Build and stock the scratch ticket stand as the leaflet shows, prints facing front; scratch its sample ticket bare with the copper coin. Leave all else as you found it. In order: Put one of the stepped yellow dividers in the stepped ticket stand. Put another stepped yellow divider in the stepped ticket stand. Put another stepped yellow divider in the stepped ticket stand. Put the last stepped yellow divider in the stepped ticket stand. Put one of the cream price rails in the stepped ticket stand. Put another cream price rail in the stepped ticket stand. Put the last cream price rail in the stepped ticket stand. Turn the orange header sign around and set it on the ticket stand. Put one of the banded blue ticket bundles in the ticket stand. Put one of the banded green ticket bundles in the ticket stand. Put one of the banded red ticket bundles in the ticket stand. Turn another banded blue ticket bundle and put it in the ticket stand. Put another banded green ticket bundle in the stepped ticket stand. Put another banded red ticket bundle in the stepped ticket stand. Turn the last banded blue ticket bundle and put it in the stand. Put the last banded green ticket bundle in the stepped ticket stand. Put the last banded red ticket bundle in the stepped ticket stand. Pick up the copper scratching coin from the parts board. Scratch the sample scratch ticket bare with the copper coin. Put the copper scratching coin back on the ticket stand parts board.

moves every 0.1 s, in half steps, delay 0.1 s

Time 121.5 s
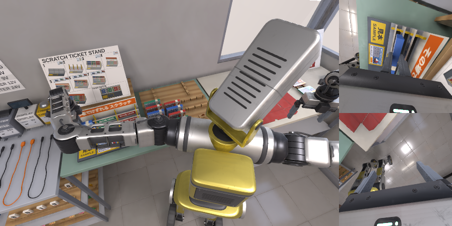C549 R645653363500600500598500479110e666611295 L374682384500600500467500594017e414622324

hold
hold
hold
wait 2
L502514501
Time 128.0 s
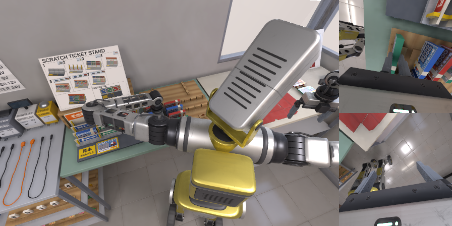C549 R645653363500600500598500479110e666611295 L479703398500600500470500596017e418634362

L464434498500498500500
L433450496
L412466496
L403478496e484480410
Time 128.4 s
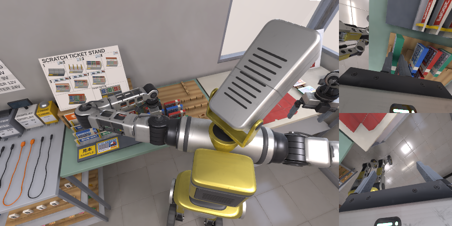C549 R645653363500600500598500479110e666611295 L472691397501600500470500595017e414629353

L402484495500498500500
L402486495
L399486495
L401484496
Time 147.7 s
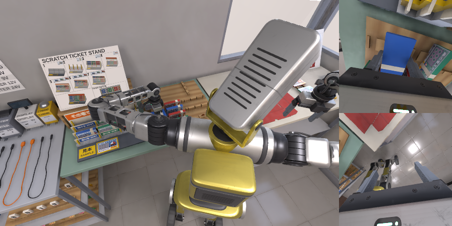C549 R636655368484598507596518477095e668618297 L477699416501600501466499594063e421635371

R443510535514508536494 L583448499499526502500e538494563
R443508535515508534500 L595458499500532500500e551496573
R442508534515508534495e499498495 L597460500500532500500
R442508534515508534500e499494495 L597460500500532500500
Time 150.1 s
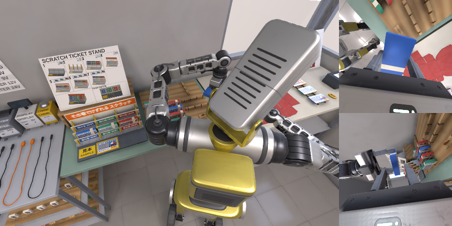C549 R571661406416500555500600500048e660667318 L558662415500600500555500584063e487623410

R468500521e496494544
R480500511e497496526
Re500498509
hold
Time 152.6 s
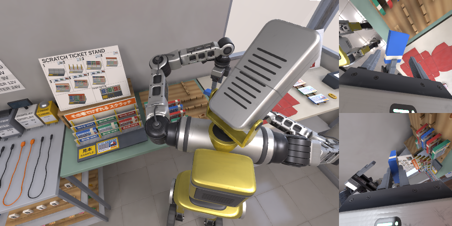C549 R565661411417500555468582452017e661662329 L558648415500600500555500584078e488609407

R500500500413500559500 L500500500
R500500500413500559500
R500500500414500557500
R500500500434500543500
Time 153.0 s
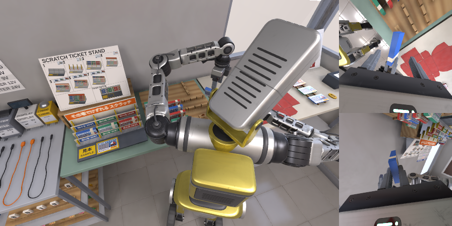C549 R565661411417500555447526420017e662660329 L558648415500600500555500584078e488609407

R500500500468500521500
hold
hold
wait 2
L496492502500500500460
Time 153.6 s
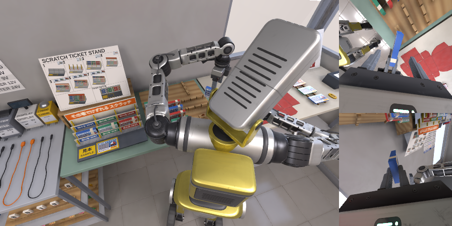C549 R565661411417500555445500417017e662658330 L558648415500600500555500584078e488609407

L493484505500500500460
L494486503500500500464
hold
hold
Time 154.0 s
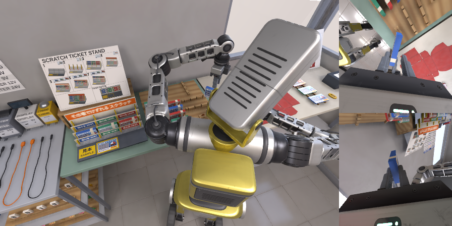C549 R565661411417500555445500417017e662658330 L557645416500600500555500584032e487608407

hold
hold
L500524500501500498497
L502546501501502498496
L501550503
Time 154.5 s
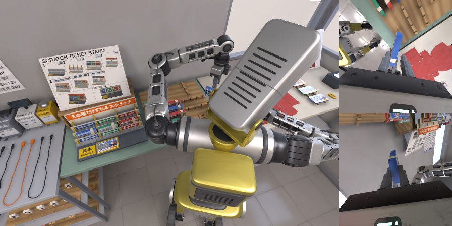C549 R565661411417500555445500417017e662658330 L557647416501600500555499584029e487609407

L499538502
L498522499
hold
hold
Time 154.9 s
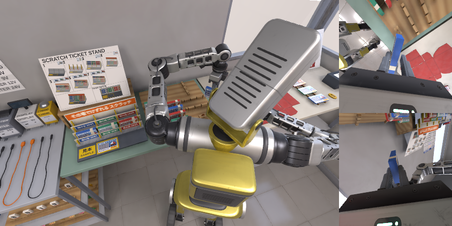C549 R565661411417500555445500417017e662658330 L557656416501600500555499583028e485614409

L502498501500500500472
hold
hold
hold
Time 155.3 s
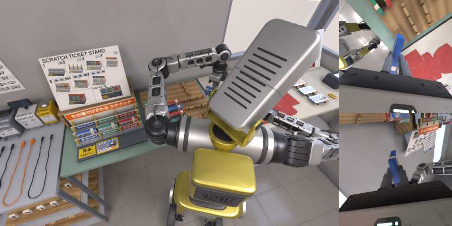C549 R565661411417500555445500417017e662658330 L557656416501600500555499583017e486614409

hold
hold
R498500499500500500517
L500500500
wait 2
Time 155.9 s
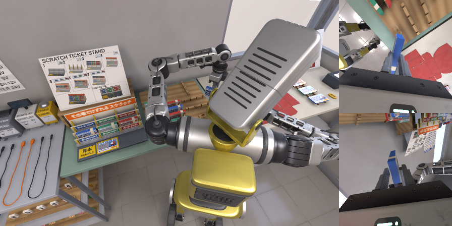C549 R565661411417500555445500417034e662658330 L557656416501600500555499583017e486614409

R513500494
R536500477
R549500466
R548500468
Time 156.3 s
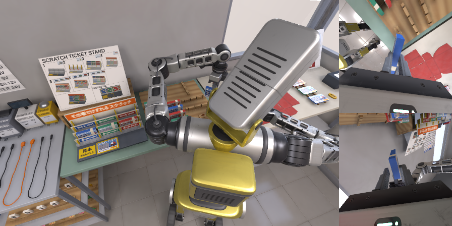C549 R570661408417500555445500417034e664657326 L557656416501600500555499583017e486614409

R533500478
R515500490
hold
hold
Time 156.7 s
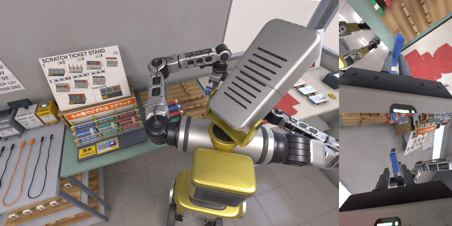C549 R576661404417500555445500417034e665655316 L557656416501600500555499583017e486614409

hold
R530492485499500502503 L468502496502496501500
R560486467499500502507 L434506490500490500500
R571484456e518424432 L416506486500488500500e416502489
R570482455e518388448 L413506487500488500500
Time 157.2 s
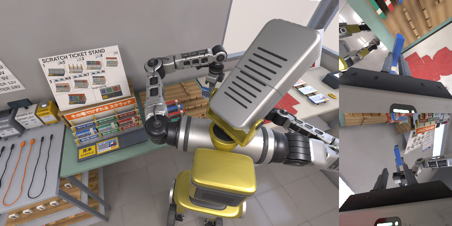C549 R582659400417500556444499417041e667652310 L550656415501600501552499585017e479614408

R571482456500498500504e512354467 L412508489500488500500
R573480457e498342483 L410508488497486501500
R580478456503500499504e483354486 L406508488499486502500
R587476453e472378484 L400508486499486502500
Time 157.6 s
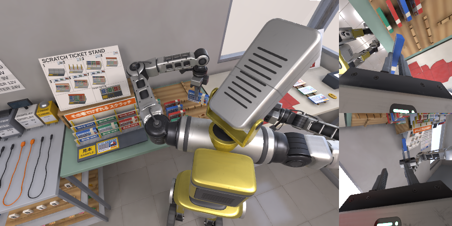C549 R600655389416501555445499416050e668615301 L528659412501600501543499590017e455617402

R592474449502502501504e467402481 L396508484499486502500
R592476447e467422481 L394510483499486502500
R592478447502500501504e471444486 L393510485500484500500
R592478447 L393510485500484500500
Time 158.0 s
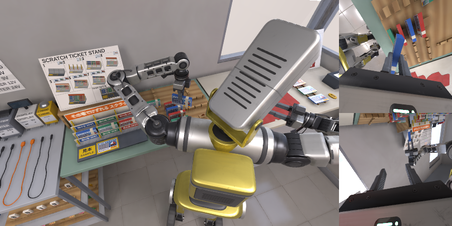C549 R617651380417501556444500417053e662600298 L509660409501600501534499594017e439619392

R587480448 L393510485499484502500
R573482457 L393508485499484502500
R553488468 L393508485499486502500
R528494484 L393510485499486502500
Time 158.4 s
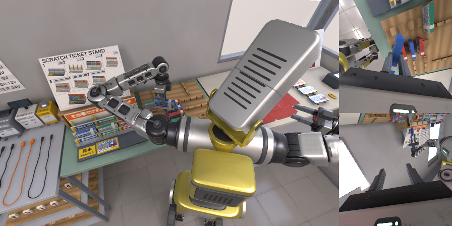C549 R635646369417500556444500417057e658593295 L485662406501600501522499597017e423624373

R510498494500500500503 L393510485500484500500
L393510485500484500500
R500500500 L393510485499484502500
L393508485499484502500
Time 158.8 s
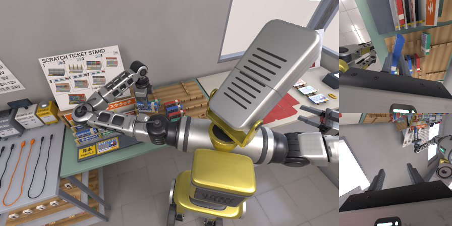C549 R638645367417500555445500417060e658593294 L462665403501600501511499599017e414629351

L393508485499484502500e496516426
L393510485502486501500e498516435
Re501496507 L395510486502486501500e501512445
L393510485499484502500e502506455
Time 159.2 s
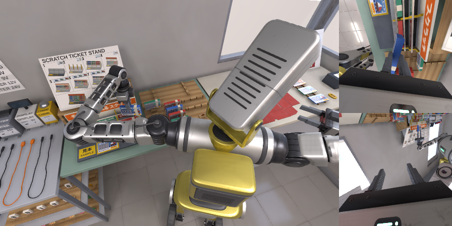C549 R638645367417500555445500417060e658593295 L436667399501600501498499600017e413632332

L393510485499484502500e502492460
L393510485499484502500
L394508488501484503500
L394508488502484501500
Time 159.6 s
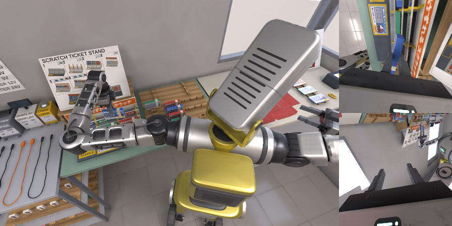C549 R638645367417500555445500417060e658593295 L415669396500600500488500599017e413631326

L392510487500486500500
L393510485499486502500
L397510487501484503500e500502516
L400510489501484503500
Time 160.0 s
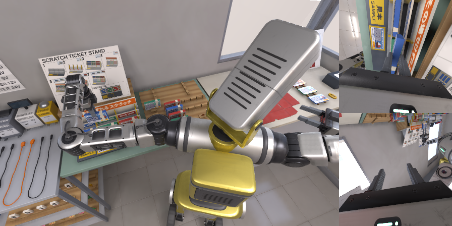C549 R638645367417500555445500417060e658593295 L389672393500600500475500597017e413630326

L413512492500486500500
L438518495500490500500
L464520498
L485512503
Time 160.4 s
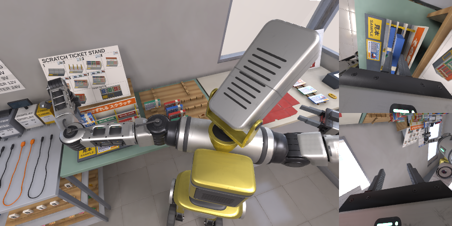C549 R638645367417500555445500417060e658593295 L372675390501600500467500594017e413630331

L496504502
hold
hold
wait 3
L502514501
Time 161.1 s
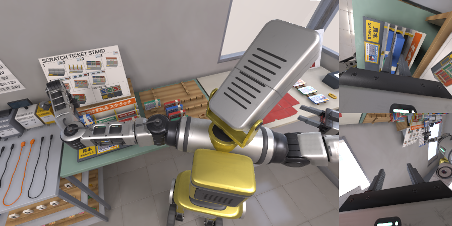C549 R638645367417500555445500417060e658593295 L371676390500600500467500594017e413630332

L502530501
L499534502
L498528503
L499524502
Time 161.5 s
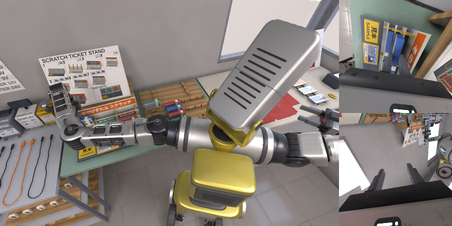C549 R638645367417500555445500417060e658593295 L371682391500600500467500594017e413630332

L500520500
L501512498
L502508497
L502514497
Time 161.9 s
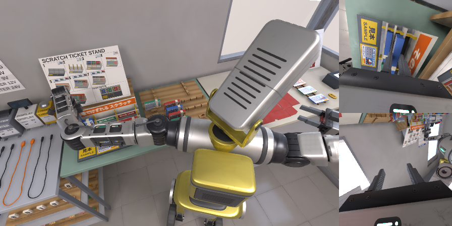C549 R638645367417500555445500417060e658593295 L371686391500600500467500594017e413630331

L500522500
L499524502
L500520500
L500510500
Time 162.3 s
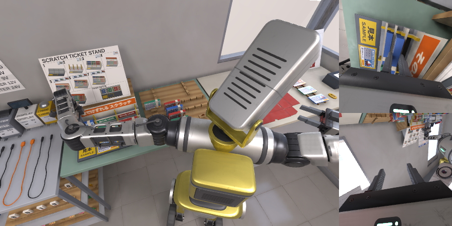C549 R638645367417500555445500417060e658593295 L371690391500600500467500594017e413631331

hold
hold
L500500500
hold
L500500500500500500510
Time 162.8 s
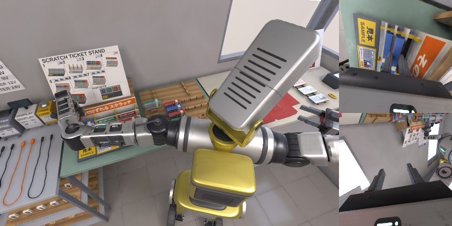C549 R638645367417500555445500417060e658593295 L371692391500600500467500594017e413631332

L500498500500500500505
hold
L500500500
L505484503
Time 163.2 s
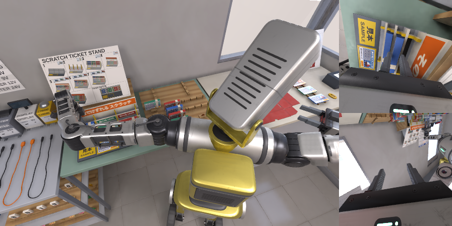C549 R638645367417500555445500417060e658593295 L371691391500600500467500594022e413631332

L513452505
L539444513e502502488
L575468526
L599490536
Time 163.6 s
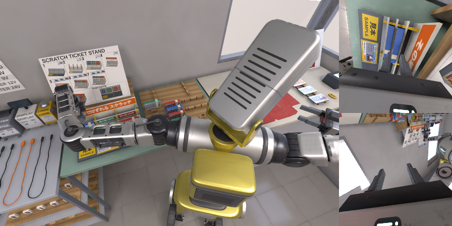C549 R638645367417500555445500417060e658592295 L378683393500600501467499594022e413631330

L605500537
L605500537501502498500
L607502538
L607502538
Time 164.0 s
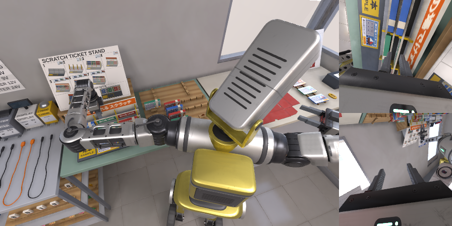C549 R638645367417500555445500417060e658592295 L403682402500600501467499595022e413630330

L607500538e502504533
L605500537e500506541
L605500537500502500500
L605500537
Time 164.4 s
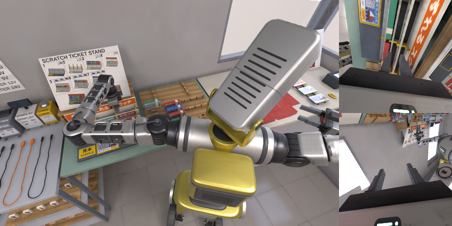C549 R638645367417500555445500417060e658592295 L423682409500600501468499595022e412631336

L605500537
L604500539499502497500
L604500539
L600506546
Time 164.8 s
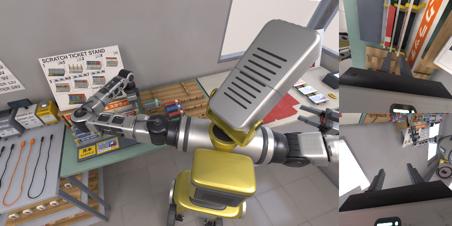C549 R638645367417500555445500417060e658592295 L446682417500600500469500595022e414630350

L592514557
L569524574500502500507
L537536588e543502587
L514542589e541502569
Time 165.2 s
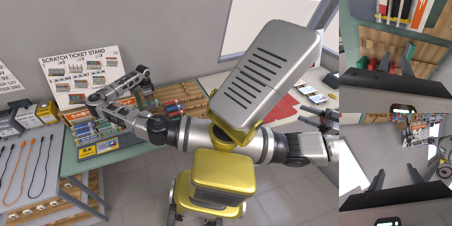C549 R638645367417500555445500417060e658592295 L464686431500600500470500595029e421630370

L501536579502500501503
L495526553
L495512525
hold
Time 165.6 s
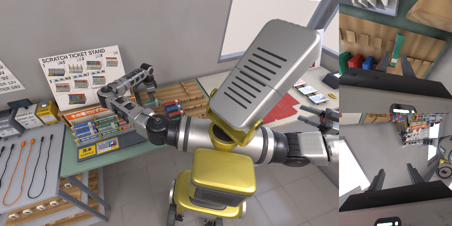C549 R638646367417500555445500417060e658592295 L465693445499600499470500595032e429631383

hold
hold
hold
hold
L500522500501500498496
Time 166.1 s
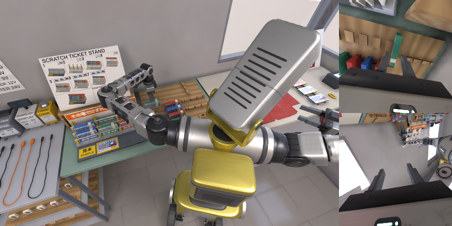C549 R638645367417500555445500417060e658592295 L464693445499600500470500595032e429631383

L500542500
L497546501
L500536500
L500522500
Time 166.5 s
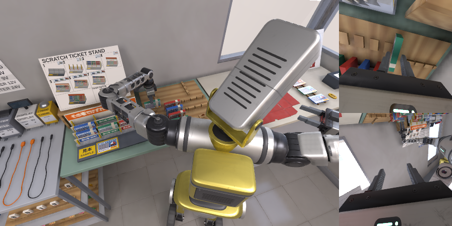C549 R638645367417500555445500417060e658592295 L464701446500600500470500595028e429633383

hold
L500500500
L501500498498500499472
hold
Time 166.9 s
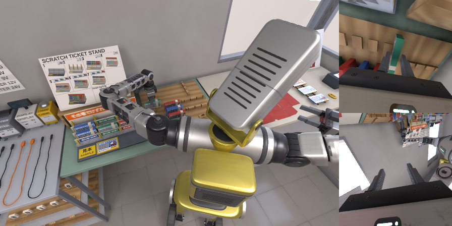C549 R638645367417500555445500417060e658592295 L464703446500600500470500595028e430634383

L500500500500500500500
hold
hold
hold
L500464500
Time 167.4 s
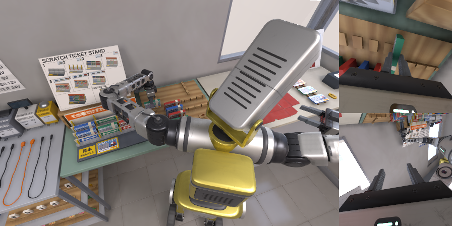C549 R638645367417500555445500417060e658592295 L464703446501600500470500595017e430634383

L500430496
L502414471
L501418445
L498426430
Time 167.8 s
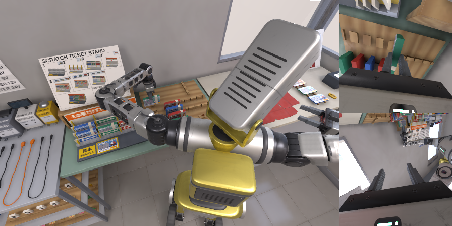C549 R638645367417500555445500417060e658592295 L464689441500600500470500595017e428631381

L492434422
L471444421
L448456426
L425474439498498499500
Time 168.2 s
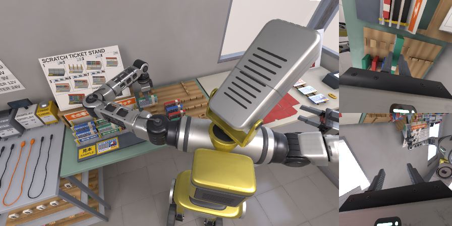C549 R638645367417500555445500417060e658592295 L460675425500600501470499595017e420628368

L409488450
L401496460
L399500463499498502500e485510429
Re500502500 L401500464e490514437
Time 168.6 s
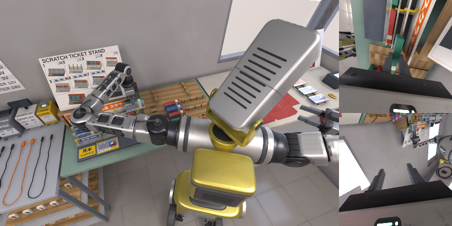C549 R638646367417500555445500417060e658593295 L438673414501600500469500595017e413630347

L400500466500498500500
L400500466
L401500464
L402498465501498503500
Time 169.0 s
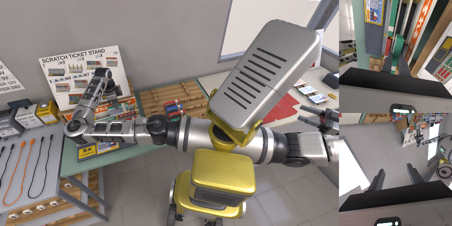C549 R638645367417500555445500417060e658593295 L419673407501600500468500595017e412631338

L409502466
L432512475e502508480
L458520485
L482514495
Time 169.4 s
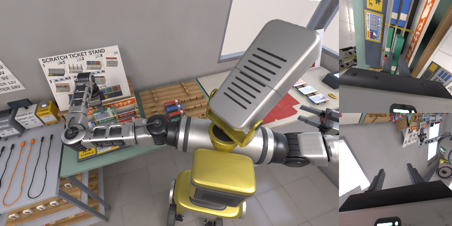C549 R638645367417500555445500417060e658593295 L401675401500600501467500594017e413632330

L494504499
hold
hold
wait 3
L503516499499498497500
